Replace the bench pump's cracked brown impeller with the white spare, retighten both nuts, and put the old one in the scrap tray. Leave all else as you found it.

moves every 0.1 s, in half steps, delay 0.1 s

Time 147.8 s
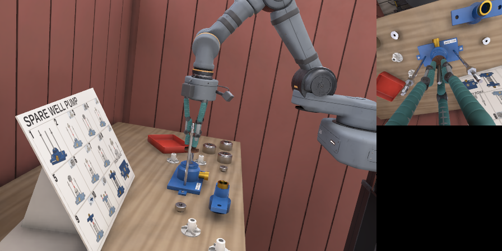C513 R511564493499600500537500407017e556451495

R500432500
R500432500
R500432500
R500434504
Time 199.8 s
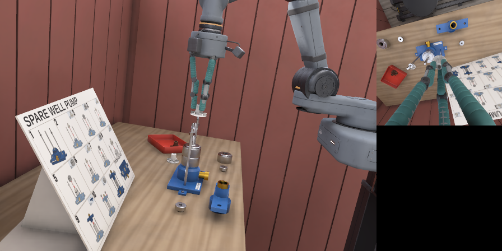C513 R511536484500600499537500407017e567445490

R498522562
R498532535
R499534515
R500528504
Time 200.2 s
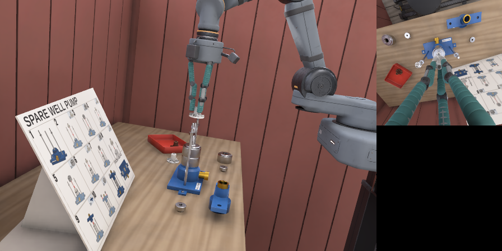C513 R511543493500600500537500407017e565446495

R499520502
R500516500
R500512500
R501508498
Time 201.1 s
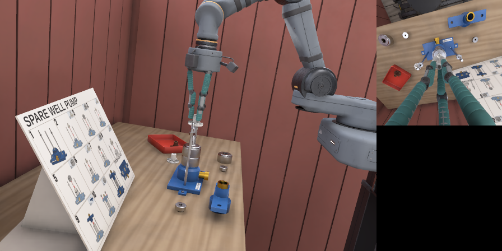C513 R511547493500600500537500407017e563447494

R499542502
R500552500
R500548500
R500540500
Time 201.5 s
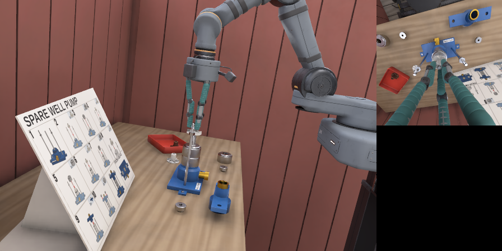C513 R511556493500600500537500407017e559449494

R500532500
R500524500
R500512500
hold
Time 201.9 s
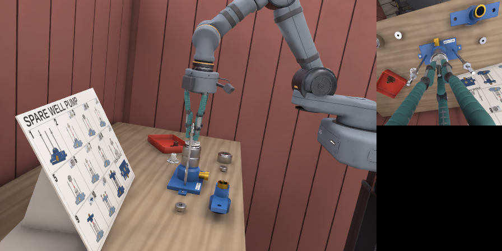C513 R511563493500600500537500407017e556451494

hold
R500502500500500500516
hold
hold
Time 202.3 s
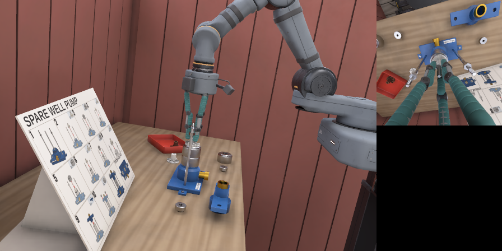C513 R511563493500600500537500407021e556451494

hold
hold
hold
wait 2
R500478500
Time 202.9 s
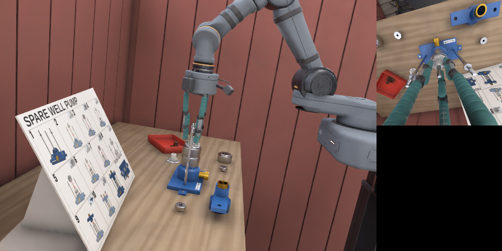C513 R511563493500600500537500407033e556451494

R500454500
R502428501
R503412504
R513416522
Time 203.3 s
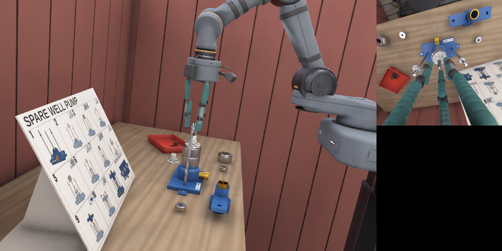C513 R511548494499600500537500407033e563447495

R528434546501500498540
R541466570499500497540
R549492585498500499540
R551506589500502500540
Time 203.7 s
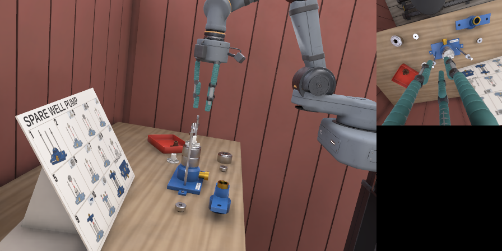C513 R519539507499600499537500407044e574443502

R552510587501500498534
R551514584501500498500
R551520584
R549526584
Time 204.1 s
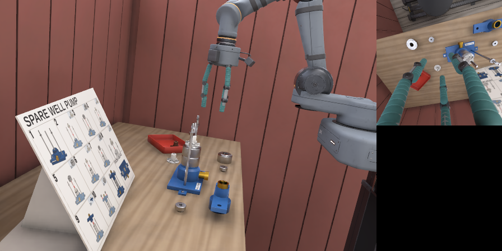C513 R531543526499600500536500407078e581442511

R549534584
R548544578
R543554574
R537566564
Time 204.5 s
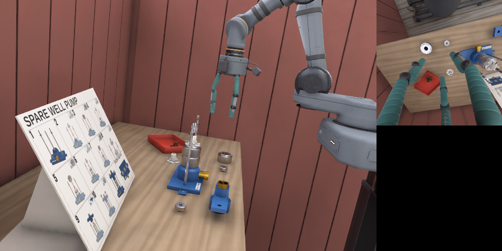C513 R541552544500600499537500407078e582443522

R533576555
R524586541
R517590529
R510586516
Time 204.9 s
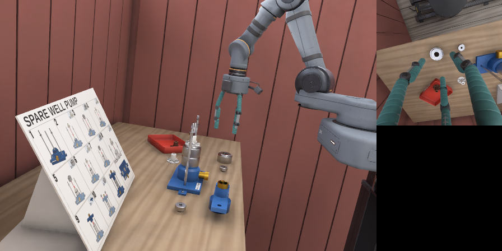C513 R547571554500600499537499407078e574449534

R504576506
R499554502
R500534500
R501516498
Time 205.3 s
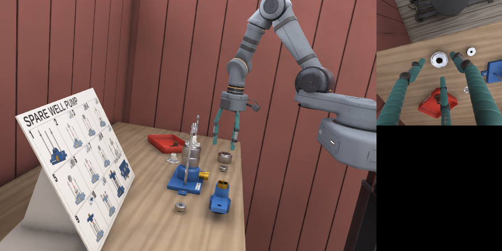C513 R548584555500600500536500407078e567456541

hold
hold
hold
R500512500
